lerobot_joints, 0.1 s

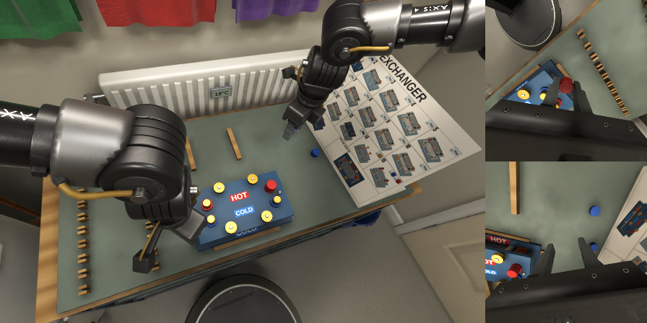R joints 95 26 -117 87 -65 6 123, 564 -241 137, 0 0 -100, 46 -89 0, 46. L joints 95 12 -116 120 -66 -8 -35, 396 107 135, 0 0 -100, 77 64 0, 25. Torso joints 815. Base. Camera 267 73 638, 42 -25 -87, -32 -94 12
{"right_j1.pos": 94.7, "right_j2.pos": 26.3, "right_j3.pos": -117.0, "right_j4.pos": 86.9, "right_j5.pos": -65.3, "right_j6.pos": 5.9, "right_j7.pos": 123.3, "right_grip.pos": 42, "left_j1.pos": 94.7, "left_j2.pos": 12.1, "left_j3.pos": -116.1, "left_j4.pos": 120.0, "left_j5.pos": -65.7, "left_j6.pos": -8.1, "left_j7.pos": -35.1, "left_grip.pos": 23, "t1.pos": 815.5, "forward.pos": 0.0, "left.pos": 0.0, "turn_left.pos": 0.0}

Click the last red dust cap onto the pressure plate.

{"right_j1.pos": 92.2, "right_j2.pos": 24.6, "right_j3.pos": -120.7, "right_j4.pos": 73.3, "right_j5.pos": -61.8, "right_j6.pos": 10.4, "right_j7.pos": 112.2, "right_grip.pos": 42, "left_j1.pos": 94.6, "left_j2.pos": 9.3, "left_j3.pos": -114.4, "left_j4.pos": 114.8, "left_j5.pos": -66.5, "left_j6.pos": -5.6, "left_j7.pos": -27.4, "left_grip.pos": 0, "t1.pos": 817.3, "forward.pos": 0.1, "left.pos": 0.0, "turn_left.pos": 0.0}
